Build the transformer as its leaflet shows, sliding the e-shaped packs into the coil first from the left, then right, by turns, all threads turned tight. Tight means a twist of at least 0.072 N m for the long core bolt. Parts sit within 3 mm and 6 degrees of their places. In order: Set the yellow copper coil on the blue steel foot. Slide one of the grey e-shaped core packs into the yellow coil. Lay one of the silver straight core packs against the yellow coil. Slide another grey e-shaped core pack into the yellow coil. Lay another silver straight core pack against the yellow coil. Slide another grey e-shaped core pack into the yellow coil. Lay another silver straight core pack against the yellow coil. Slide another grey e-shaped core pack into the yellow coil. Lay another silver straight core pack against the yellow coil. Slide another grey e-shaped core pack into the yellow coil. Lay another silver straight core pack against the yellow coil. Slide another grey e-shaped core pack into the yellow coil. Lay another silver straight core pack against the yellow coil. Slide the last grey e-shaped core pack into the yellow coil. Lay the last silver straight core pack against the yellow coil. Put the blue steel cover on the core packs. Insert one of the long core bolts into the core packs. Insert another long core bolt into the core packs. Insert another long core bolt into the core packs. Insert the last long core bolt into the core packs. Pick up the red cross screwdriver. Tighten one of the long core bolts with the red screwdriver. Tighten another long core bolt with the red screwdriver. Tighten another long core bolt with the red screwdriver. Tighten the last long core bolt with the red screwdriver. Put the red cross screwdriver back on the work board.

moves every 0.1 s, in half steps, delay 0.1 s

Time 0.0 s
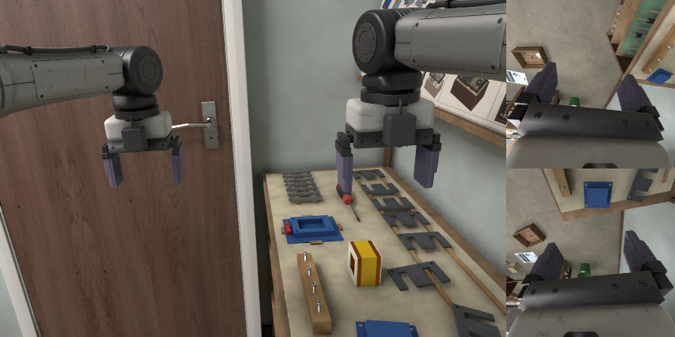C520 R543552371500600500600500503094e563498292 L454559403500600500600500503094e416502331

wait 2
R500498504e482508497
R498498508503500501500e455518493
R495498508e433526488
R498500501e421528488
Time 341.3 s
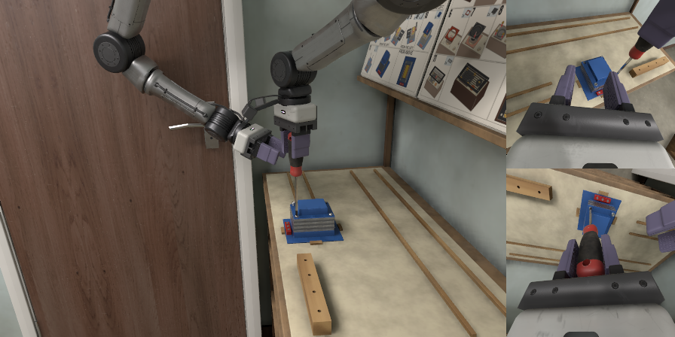C520 R521567454501600500475500597033e554485389 L515577482582536456453500412045e414509513

R500502500502616502500
R500502500502618502500
R500502500502618502500
R500502502500616502500
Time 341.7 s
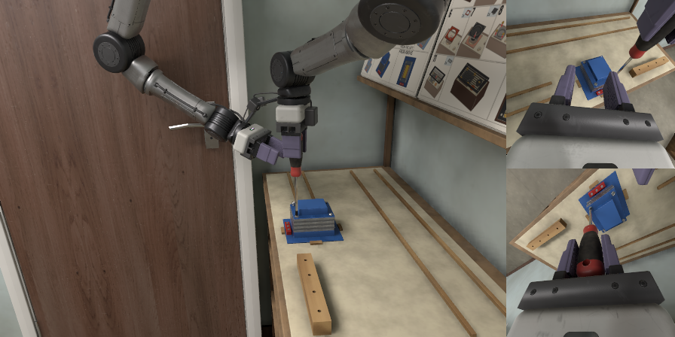C520 R521567454500600500555500583033e549495382 L515577482582536456453500412045e414509513

R500502502500616502500
R500502500502616502500e461544472
R500502498502616502500
R500502500502614500500
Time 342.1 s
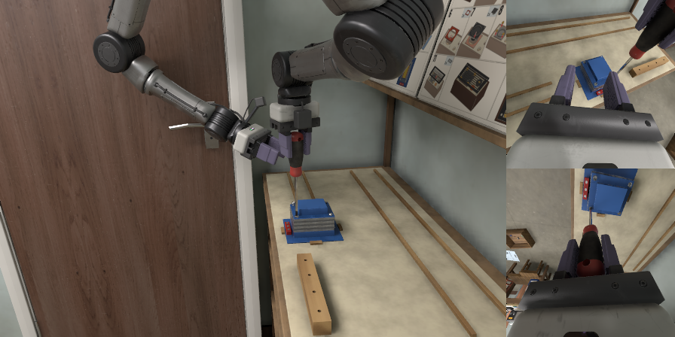C520 R521567454500600500599500515033e541504377 L515577482582536456453500412045e414509513

R498502500500606500500
R500502500502568502500
R500502500502528502500
hold
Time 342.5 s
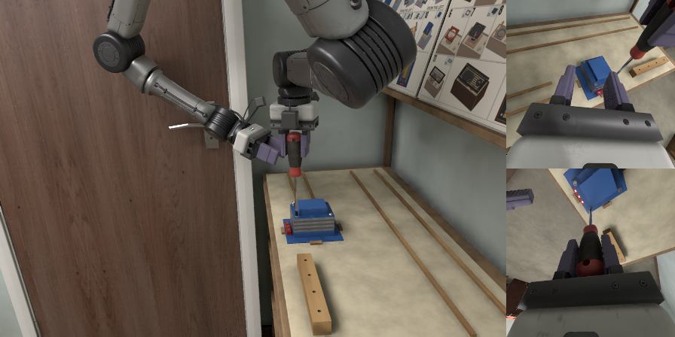C520 R521567454500600500593500464033e534510374 L515577482582536456453500412045e414509513

hold
R498502500500544500500
R500502500500590502500e457530492
R498502500502612500500
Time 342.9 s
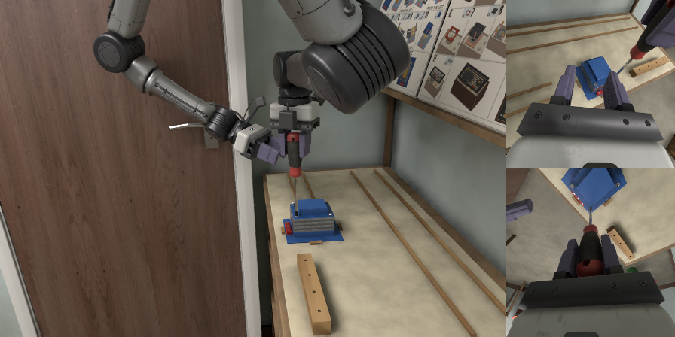C520 R521567454500600500578500437033e529513373 L515577482582536456453500412045e414509512

R500502500502614502500
R500502500502614502500e436534497
R500502502500614502500
R498502502500614500500
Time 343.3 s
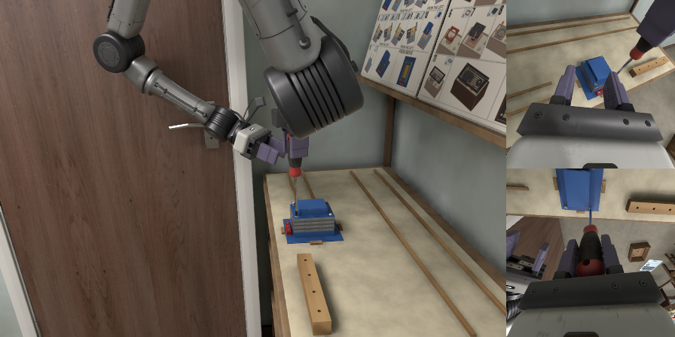C520 R521568454500600500506500400033e516520373 L515577482582536456453500412045e414509512

R498502500500616500500e426528508
R500502500502616500500
R500502500502610502500
R500502500500586502500e443512514
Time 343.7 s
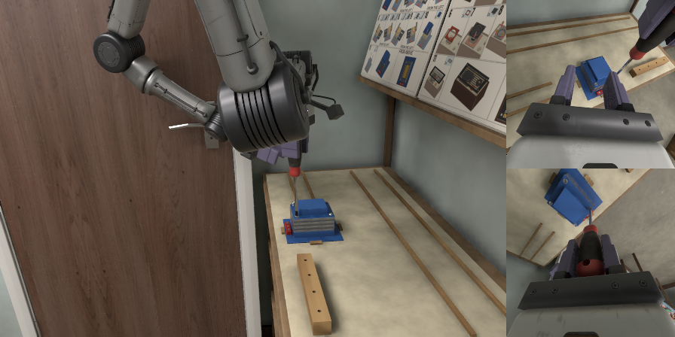C520 R521568454500600500431500427033e500526375 L515577482582536456453500412045e414509513

R500502500500558502500
R500502500500530502500
R498502500500512500500
hold
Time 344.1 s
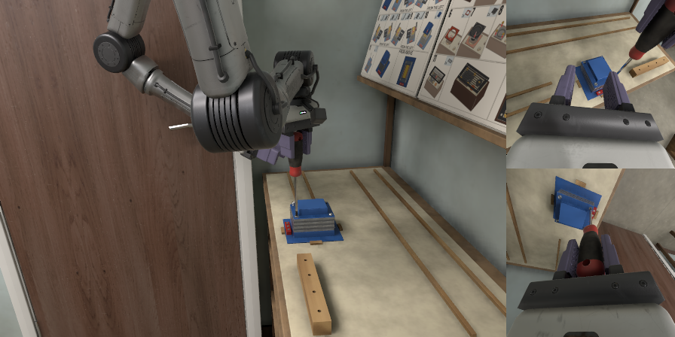C520 R521568454500600500414500449033e495526377 L515577482582536456453500412045e414509513

hold
R498502500500514500500
R498502500500526500500
R500502502500530500500
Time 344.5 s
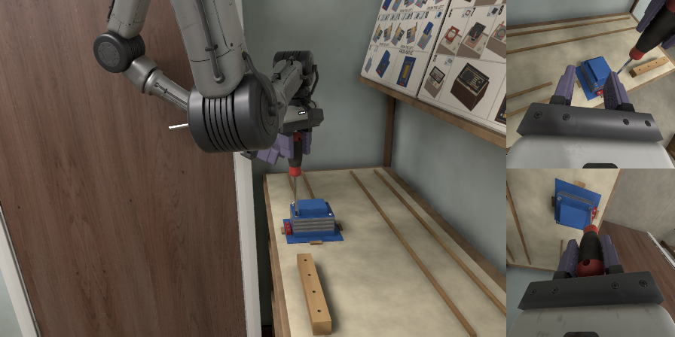C520 R521568454500600500410500457033e493527377 L515577482582536456453500412045e414509513

R500502502500526502500
R500502500500516502500
hold
hold
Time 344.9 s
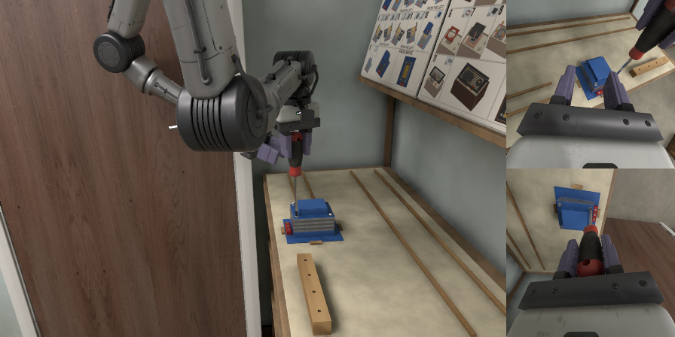C520 R521568454500600500405500468033e490527378 L515577482582536456453500412045e414509513

hold
R498502502500522500500e489500505
R498502502500542500500
R498502502500544500500
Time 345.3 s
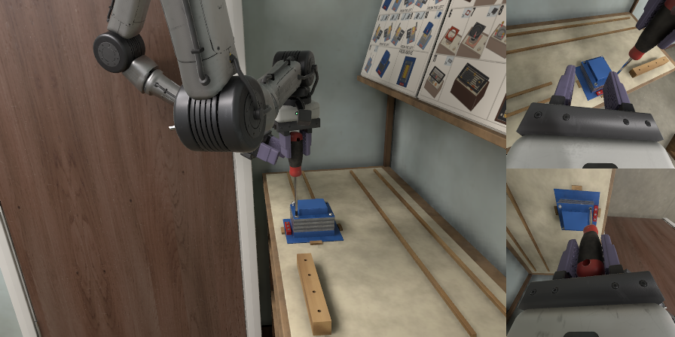C520 R521568454500600500402500482033e488527379 L515577482582536456453500412045e414509512

R500502500500534502500
R500502500500520502500
hold
hold
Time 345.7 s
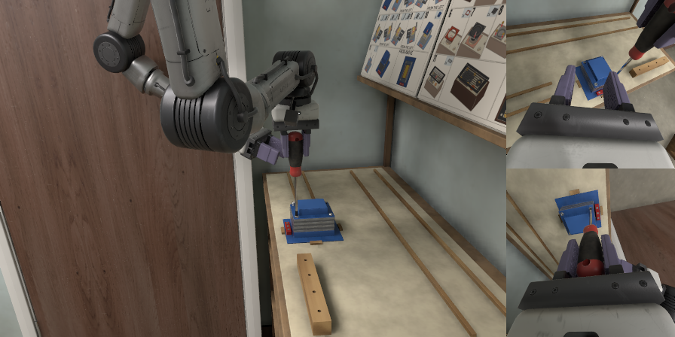C520 R521568454500600500400500498033e485527381 L515577482582536456453500412045e414509512

R498498500500490500500
R500496500500472500500
R500494502500432502500e551498479
R500496502500396502500
